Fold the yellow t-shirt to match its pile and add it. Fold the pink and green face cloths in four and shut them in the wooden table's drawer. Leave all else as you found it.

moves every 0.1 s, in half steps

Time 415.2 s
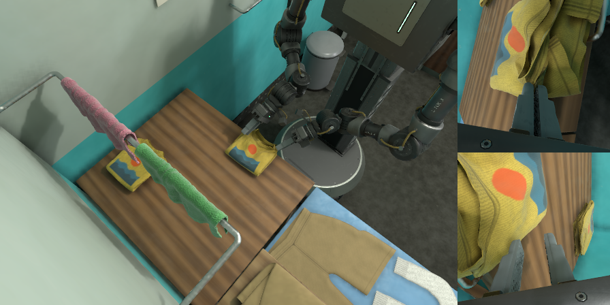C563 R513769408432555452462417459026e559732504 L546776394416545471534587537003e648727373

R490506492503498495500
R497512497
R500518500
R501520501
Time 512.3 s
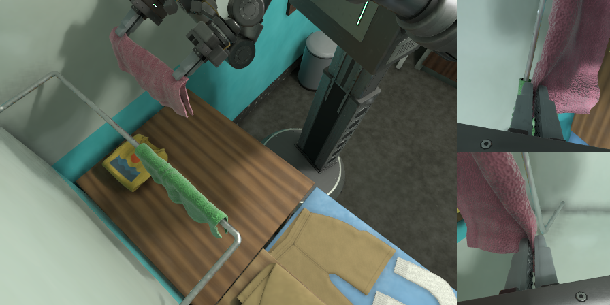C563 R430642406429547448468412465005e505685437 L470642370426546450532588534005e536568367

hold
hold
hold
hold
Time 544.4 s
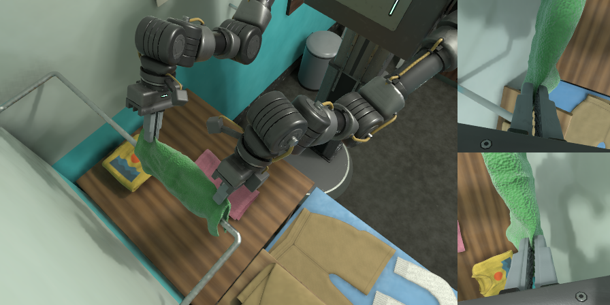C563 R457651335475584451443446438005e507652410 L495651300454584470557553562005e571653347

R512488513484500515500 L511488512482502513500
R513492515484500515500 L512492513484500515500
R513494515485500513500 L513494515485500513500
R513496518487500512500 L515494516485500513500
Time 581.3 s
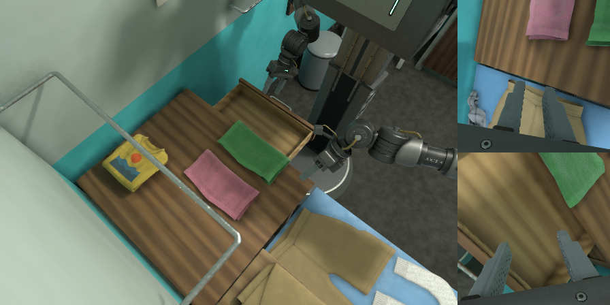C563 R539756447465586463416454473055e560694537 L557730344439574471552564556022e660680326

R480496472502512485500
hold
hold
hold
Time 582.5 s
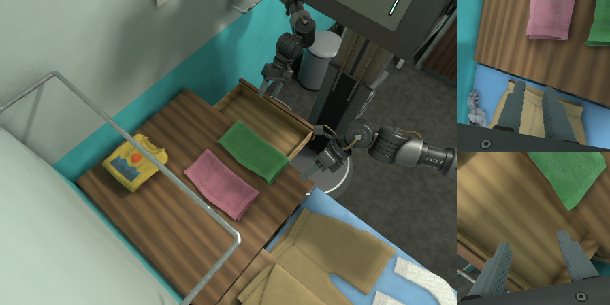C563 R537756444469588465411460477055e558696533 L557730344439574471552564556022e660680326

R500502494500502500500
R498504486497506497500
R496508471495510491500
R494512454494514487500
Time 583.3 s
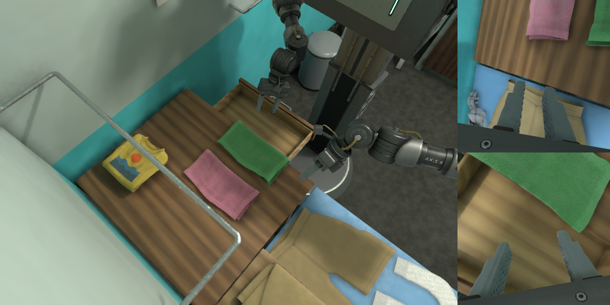C563 R534761427477591465403476500055e556703519 L557730344439574471552564556022e660680326

R480510421500538473500e479526422
R477506424503540473500e476522417
R477500427506542476500e479520414
R475496434507542478500e482514414
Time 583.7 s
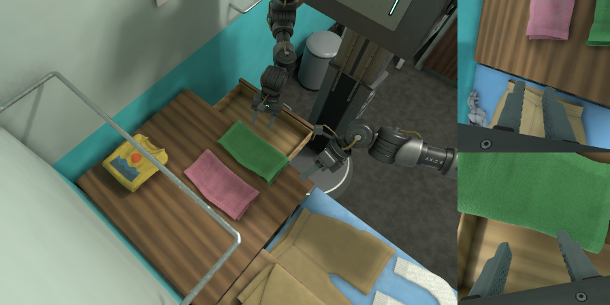C563 R529762411485595472404493528055e550708501 L557730344439574471552564556022e660680326

R475492439510542481500e482510417
R474488448511540485500e480506421
R478484455509536489500
R481484464509532492500
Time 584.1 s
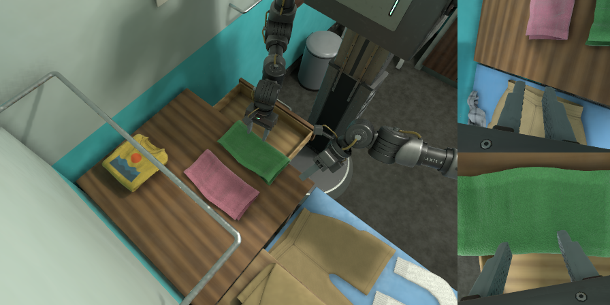C563 R524760399489598483416500555055e545710484 L557730344439574471552564556022e660680326

R483486472507526493500
R487488479507520496500e495496464
R491492487504514499500
R495494494501506499500
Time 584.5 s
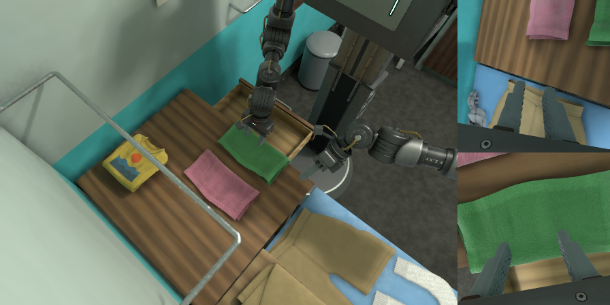C563 R521758394490599489426500567055e543709476 L557730344439574471552564556022e660680326

hold
hold
hold
hold
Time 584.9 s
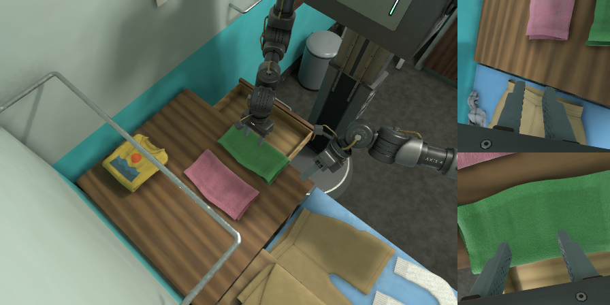C563 R521757394491599490426500568055e544709475 L557730344439574471552564556022e660680326

R500518500
R500534500
R499542499
R499540499
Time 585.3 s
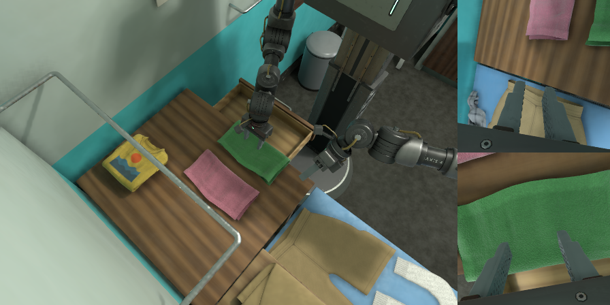C563 R521764394491599490426500568055e544709475 L557730344439574471552564556022e660680326

R499540499
R499540499
R499540499
R499538499
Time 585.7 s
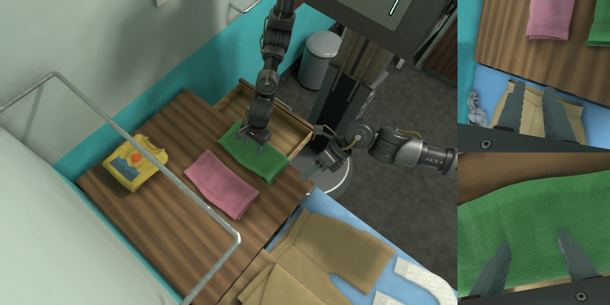C563 R520773393491599490426500568055e544709474 L557730344439574471552564556022e660680326

R499538499
R499538499
R499524499
hold
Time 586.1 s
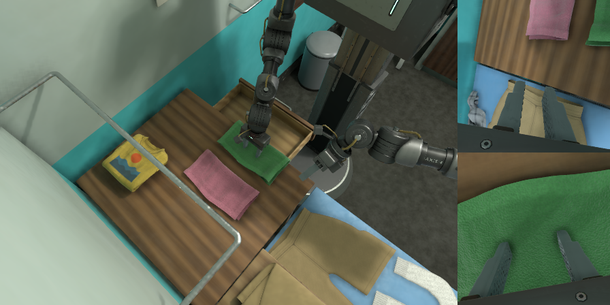C563 R520779393491599490426500568055e544709473 L557730344439574471552564556022e660680326

hold
hold
R500500503
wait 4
R499502501
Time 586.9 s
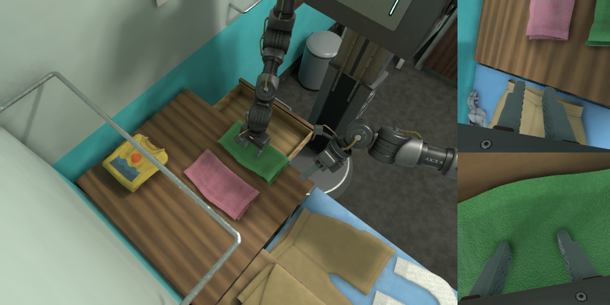C563 R520779393491599490426500568055e544709473 L557730344439574471552564556022e660680326

R499504501
R500506500
R500506500
R500504500
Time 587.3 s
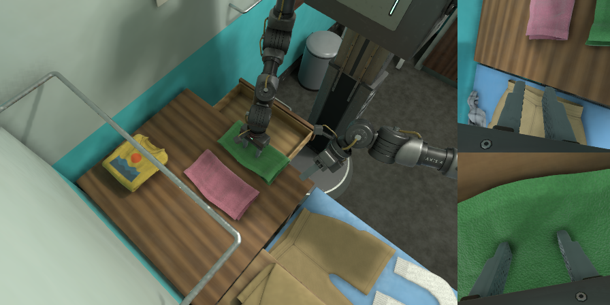C563 R520780393491599490426500568055e543709473 L557730344439574471552564556022e660680326

R499504499
hold
R500504500
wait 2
R500504500500500500490
R500504500500500500490
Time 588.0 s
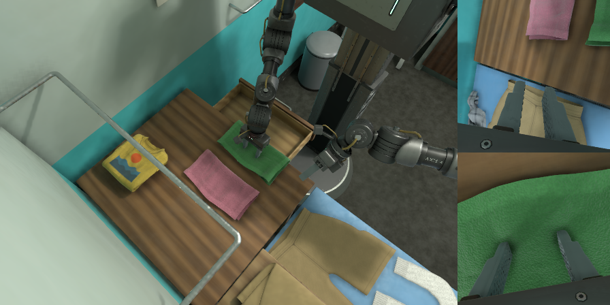C563 R520780393491599490426500568052e543708473 L557730344439574471552564556022e660680326

R500504500500500500490
R500504500500500500497
hold
hold
R500506500
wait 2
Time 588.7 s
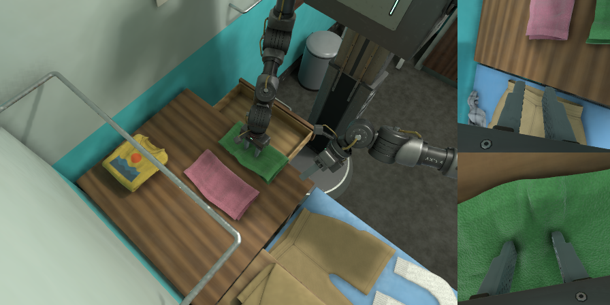C563 R520780393491599490426500568043e543708472 L557730344439574471552564556022e660680326

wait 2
R499504501500500500490
R499504501500500500490
R500506500500500500490
R500506500500500500490
hold
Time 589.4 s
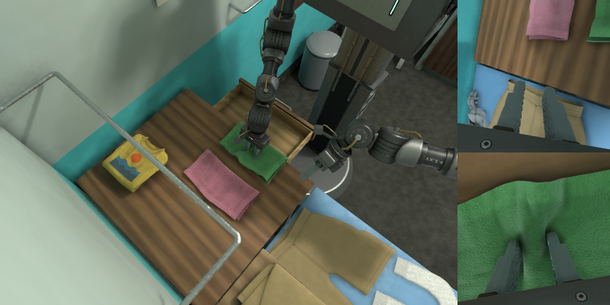C563 R520780393491599490426500567032e543708472 L557730344439574471552564556022e660680326

hold
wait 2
R499506501500500500490
R499504501500500500490
R499506501500500500497
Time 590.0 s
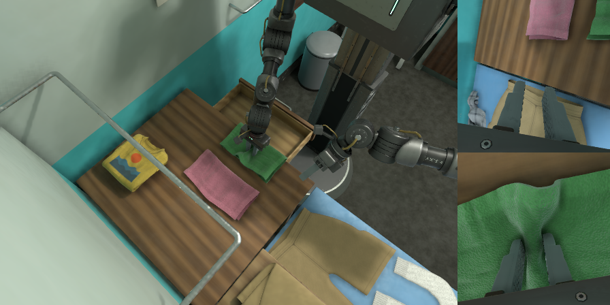C563 R520780393491599490426500567023e543708472 L557730344439574471552564556022e660680326

hold
hold
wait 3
R499504501500500500490
R499504501500500500490
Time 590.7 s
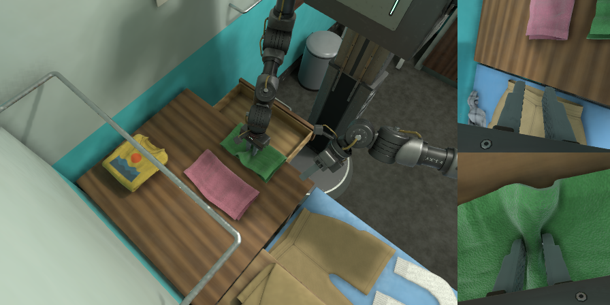C563 R520780393491599489426500567018e543708472 L557730344439574471552564556022e660680326

R499506501501500501490
R500506500501500501493
R499506501500500500493
R500506503500500500495
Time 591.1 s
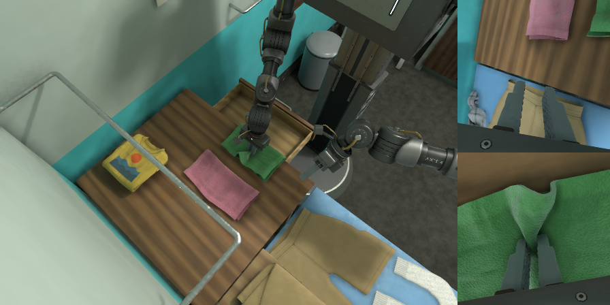C563 R520780393490599490426500567011e543708472 L557730344439574471552564556022e660680326

R500506503500500500495
R500506503500500500495
hold
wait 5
R500498500
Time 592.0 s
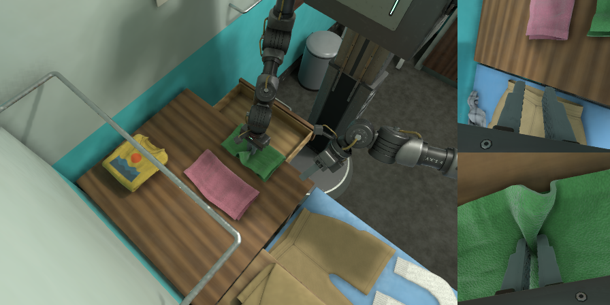C563 R520780393490599489426500568010e543708473 L557730344439574471552564556022e660680326

R501494501
R500490503
R500484503
R501480501501500499500
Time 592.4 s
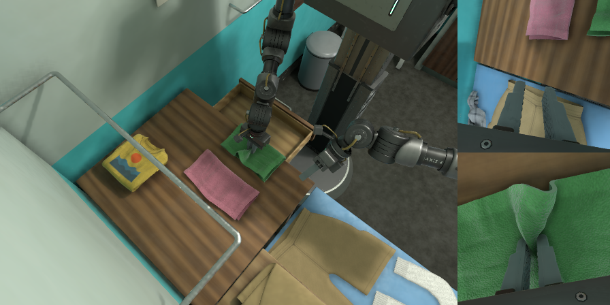C563 R520778394490599490426500568010e543709473 L557730344439574471552564556022e660680326

R501478499
R500476500
R500472500
R500470500
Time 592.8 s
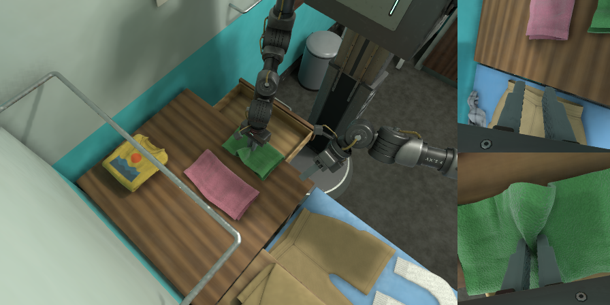C563 R520772393491599490426500568010e543709474 L557730344439574471552564556022e660680326

R500468500
R500464500
R501462501
R501458501
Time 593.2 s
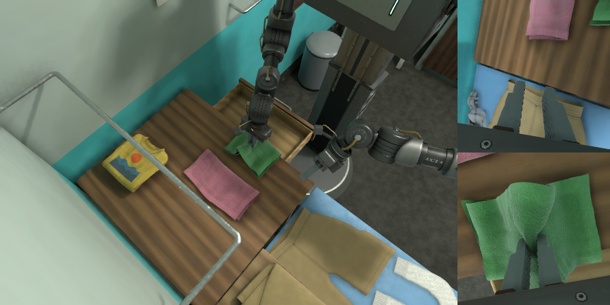C563 R520764394491599490426500568010e543709475 L557730344439574471552564556022e660680326

R501454501
R500452500
R500450500
R500446500
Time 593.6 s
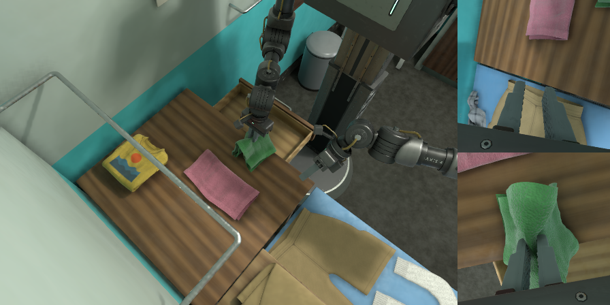C563 R520754394491599490426500568010e543709474 L557730344439574471552564556022e660680326

R501448501
R500466500
hold
hold
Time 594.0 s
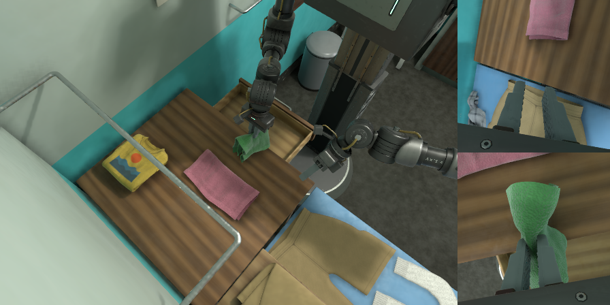C563 R520748394491599490426500568010e543709473 L557730344439574471552564556022e660680326

hold
hold
hold
hold
